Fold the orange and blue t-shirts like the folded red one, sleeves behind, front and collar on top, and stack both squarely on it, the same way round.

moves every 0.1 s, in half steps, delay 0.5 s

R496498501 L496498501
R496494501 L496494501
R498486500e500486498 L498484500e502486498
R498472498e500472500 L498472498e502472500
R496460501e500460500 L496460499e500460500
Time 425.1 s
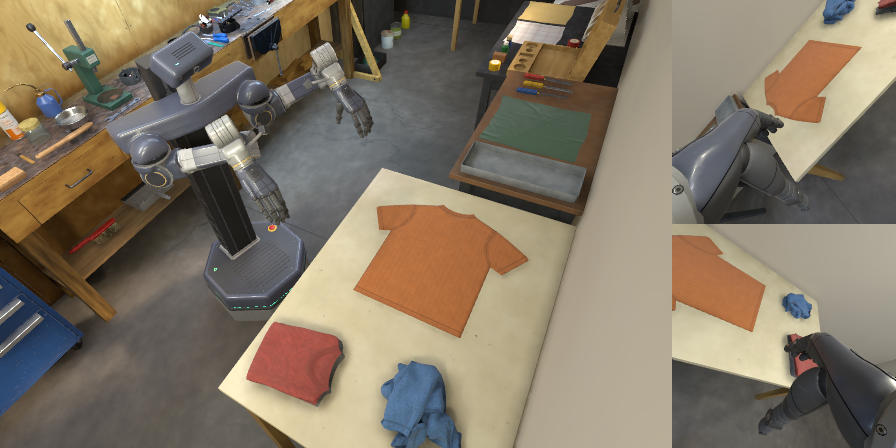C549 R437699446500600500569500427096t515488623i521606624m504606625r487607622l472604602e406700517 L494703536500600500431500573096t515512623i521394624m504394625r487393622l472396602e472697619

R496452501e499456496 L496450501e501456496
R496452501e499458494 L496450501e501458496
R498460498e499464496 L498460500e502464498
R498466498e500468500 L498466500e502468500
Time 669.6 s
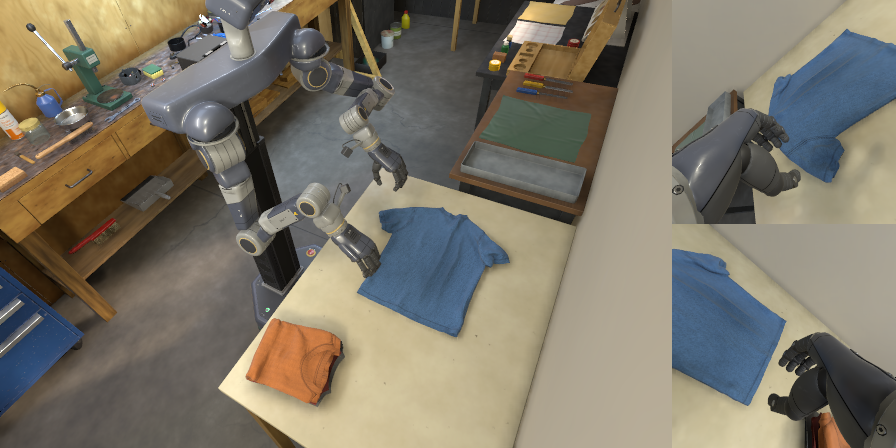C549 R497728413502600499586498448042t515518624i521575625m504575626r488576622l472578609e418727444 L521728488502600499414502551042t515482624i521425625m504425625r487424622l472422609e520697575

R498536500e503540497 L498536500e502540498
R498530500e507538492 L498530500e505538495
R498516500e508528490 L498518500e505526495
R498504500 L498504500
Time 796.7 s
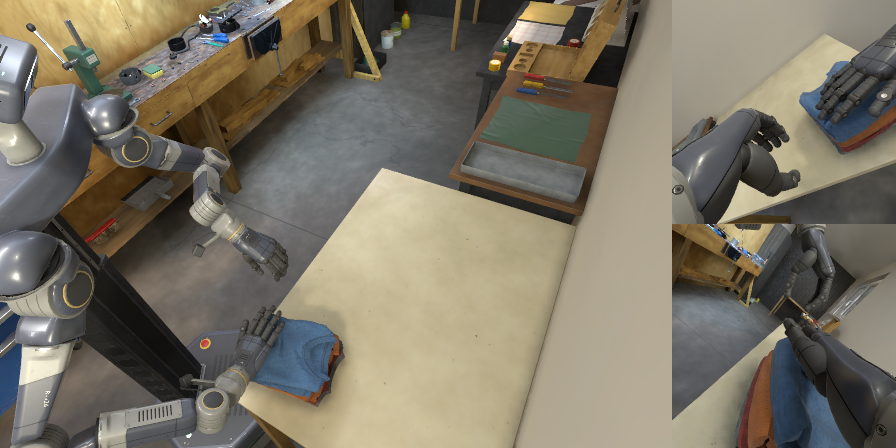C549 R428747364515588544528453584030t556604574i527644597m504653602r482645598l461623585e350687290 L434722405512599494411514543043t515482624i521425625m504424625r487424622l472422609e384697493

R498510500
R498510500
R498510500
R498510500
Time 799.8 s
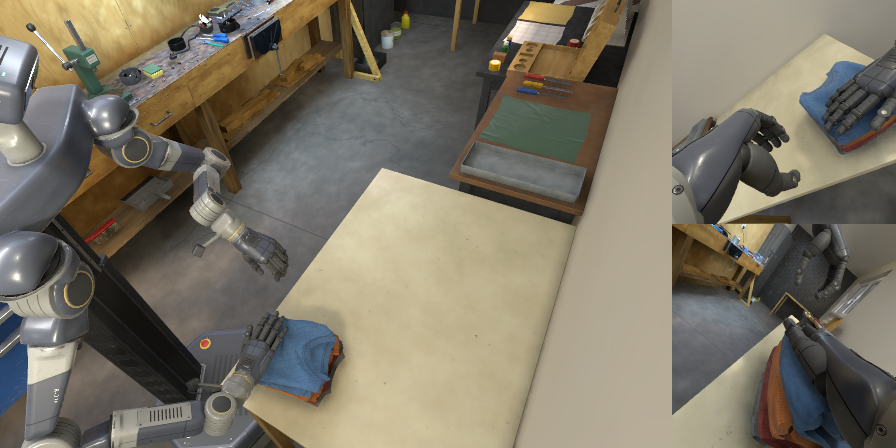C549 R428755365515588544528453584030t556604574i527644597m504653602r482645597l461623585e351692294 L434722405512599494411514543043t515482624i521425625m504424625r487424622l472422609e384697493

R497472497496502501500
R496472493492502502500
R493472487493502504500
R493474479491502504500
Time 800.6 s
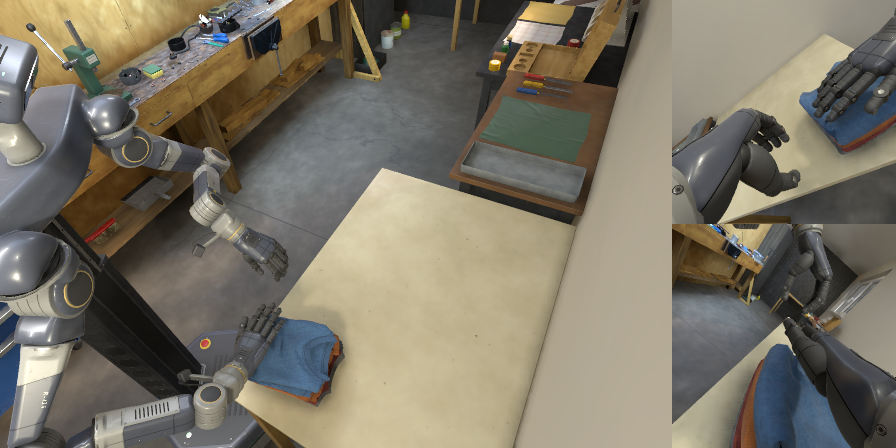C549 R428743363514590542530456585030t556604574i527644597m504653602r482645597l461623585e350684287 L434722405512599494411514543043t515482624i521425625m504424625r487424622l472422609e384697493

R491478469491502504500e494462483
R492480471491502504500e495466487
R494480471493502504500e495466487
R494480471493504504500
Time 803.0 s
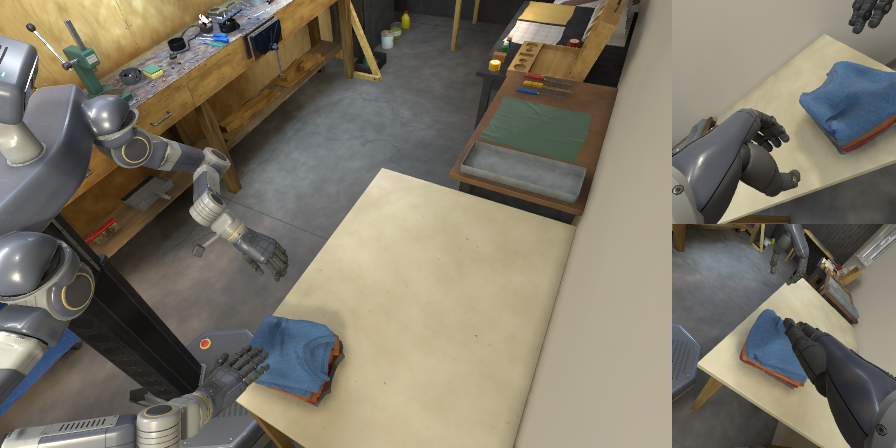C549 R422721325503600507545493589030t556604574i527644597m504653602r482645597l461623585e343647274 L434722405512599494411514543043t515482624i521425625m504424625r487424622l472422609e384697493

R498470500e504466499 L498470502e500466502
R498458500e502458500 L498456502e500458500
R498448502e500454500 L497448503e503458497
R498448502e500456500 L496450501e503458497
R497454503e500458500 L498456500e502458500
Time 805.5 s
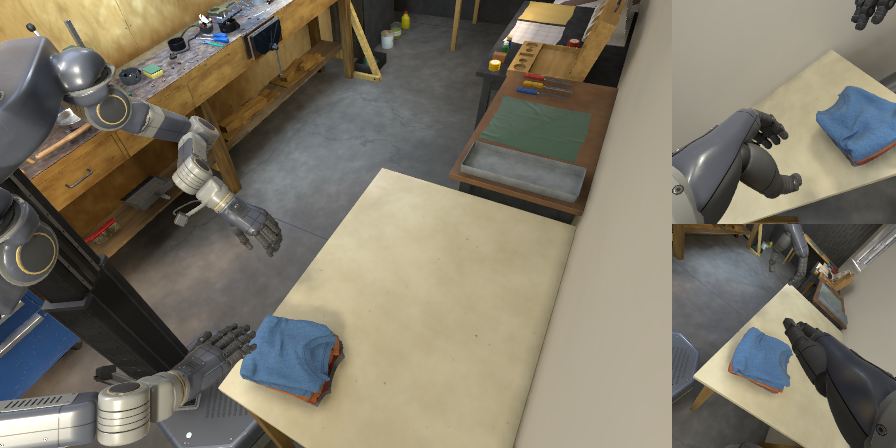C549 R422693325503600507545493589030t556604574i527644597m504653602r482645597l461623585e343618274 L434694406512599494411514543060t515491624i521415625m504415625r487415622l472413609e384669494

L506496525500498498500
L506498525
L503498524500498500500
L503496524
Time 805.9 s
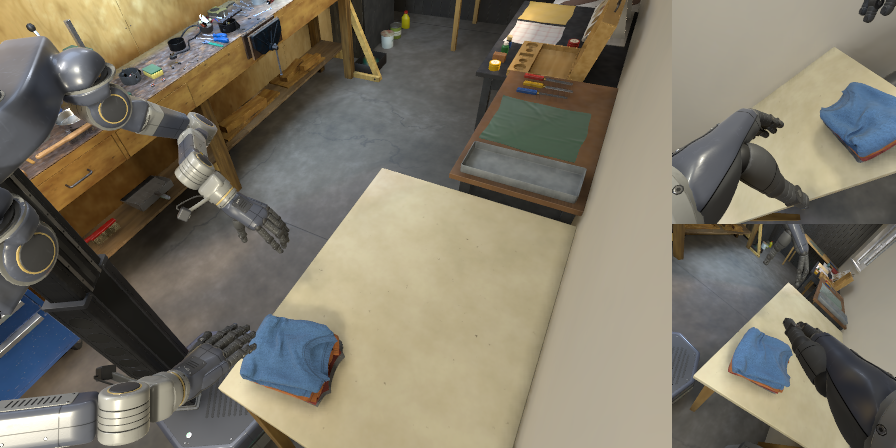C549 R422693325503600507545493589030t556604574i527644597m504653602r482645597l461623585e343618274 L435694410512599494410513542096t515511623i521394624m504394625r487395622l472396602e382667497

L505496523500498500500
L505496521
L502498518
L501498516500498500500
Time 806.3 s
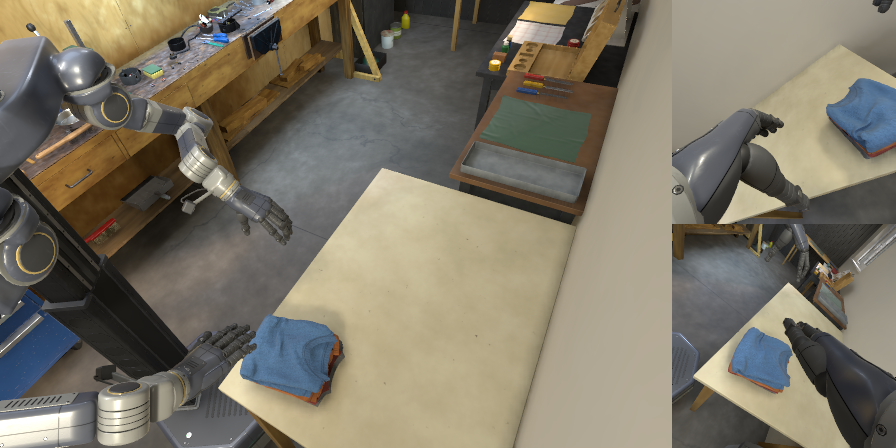C549 R422693325503600507545493589030t556604574i527644597m504653602r482645597l461623585e343618274 L437694415513599494410514541096t515512623i521394624m504394625r487393621l472396602e379665501

L501498512
hold
hold
hold
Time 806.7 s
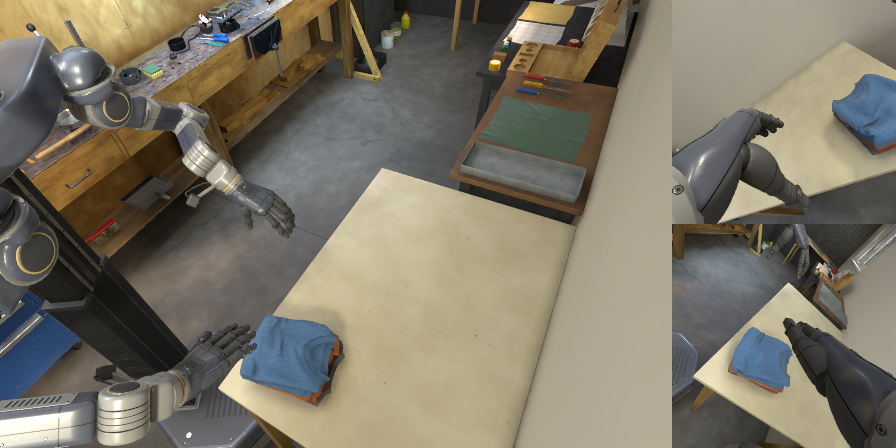C549 R422693325503600507545493589030t556604574i527644597m504653602r482645597l461623585e343618274 L438693420513599495409514540096t515512623i521394624m504394625r487393621l472396602e376663504

hold
hold
hold
hold
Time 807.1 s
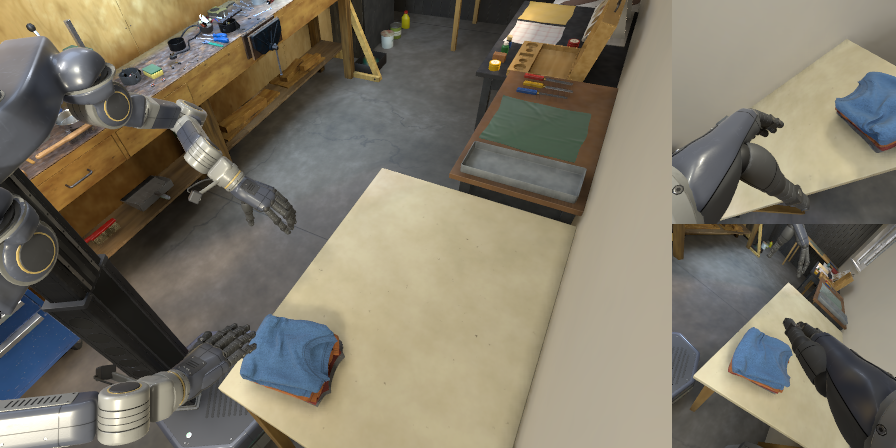C549 R422693325503600507545493589030t556604574i527644597m504653602r482645597l461623585e343618274 L439693422513599495409514539096t515512623i521394624m504394625r487393621l472396602e375662506

hold
hold
hold
hold
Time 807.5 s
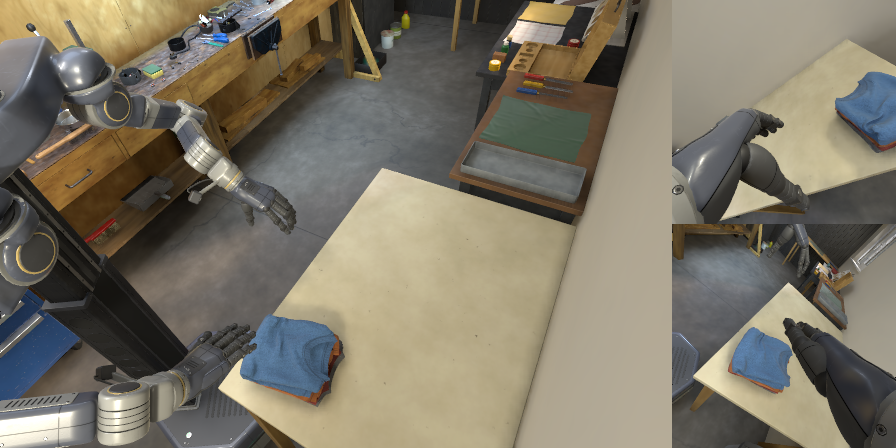C549 R422693325503600507545493589030t556604574i527644597m504653602r482645597l461623585e343618274 L439693422513599495409514539096t515512623i521394624m504394625r487393621l472396602e375662506

hold
hold
hold
hold
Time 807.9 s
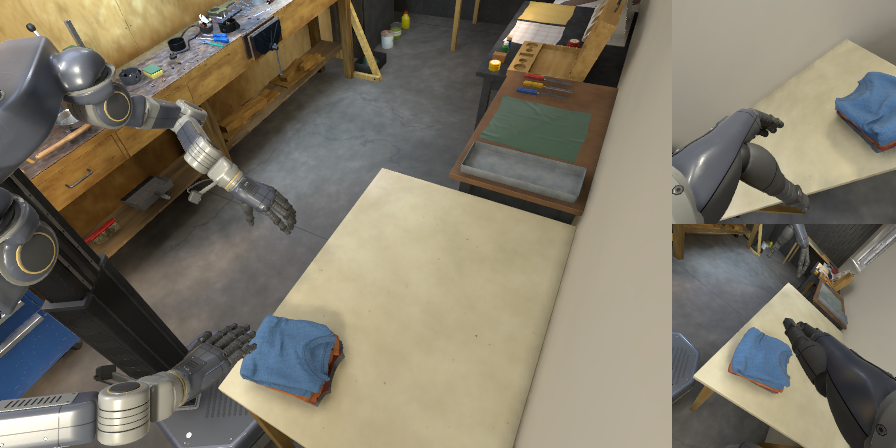C549 R422693325503600507545493589030t556604574i527644597m504653602r482645597l461623585e343618274 L439693422513599495409514539096t515512623i521394624m504394625r487393621l472396602e375662506

done
